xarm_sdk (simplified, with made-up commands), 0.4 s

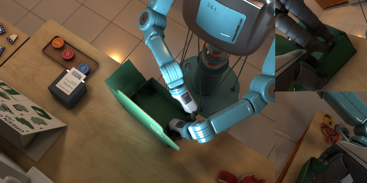R 488 97 99, -2 -2 -100, 32 95 -2, 36, tips 15 21 124, 21 72 126, 4 72 125. L 580 116 35, 17 7 -98, 10 99 9, 8, tips 15 -37 123, 21 -60 125, 4 -60 125. Base. Camera 992 265 1382, -32 -27 -91, -60 80 -2
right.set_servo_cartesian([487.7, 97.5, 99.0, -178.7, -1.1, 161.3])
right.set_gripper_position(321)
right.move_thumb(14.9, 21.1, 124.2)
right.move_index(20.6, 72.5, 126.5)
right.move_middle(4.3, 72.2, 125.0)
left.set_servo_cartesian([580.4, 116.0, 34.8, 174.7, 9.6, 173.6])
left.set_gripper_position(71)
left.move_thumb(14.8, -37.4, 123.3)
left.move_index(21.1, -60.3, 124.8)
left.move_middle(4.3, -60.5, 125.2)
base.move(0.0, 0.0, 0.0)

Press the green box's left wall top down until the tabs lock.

right.set_servo_cartesian([488.0, 98.0, 101.7, -177.8, -0.9, 161.1])
right.set_gripper_position(324)
right.move_thumb(14.9, 21.2, 124.2)
right.move_index(20.9, 72.5, 126.3)
right.move_middle(4.3, 72.2, 124.9)
left.set_servo_cartesian([581.1, 115.8, 35.0, 177.2, 9.8, 173.9])
left.set_gripper_position(0)
left.move_thumb(16.6, -52.9, 117.5)
left.move_index(20.3, -49.6, 120.8)
left.move_middle(4.3, -50.8, 121.2)
base.move(0.0, 0.1, 0.0)
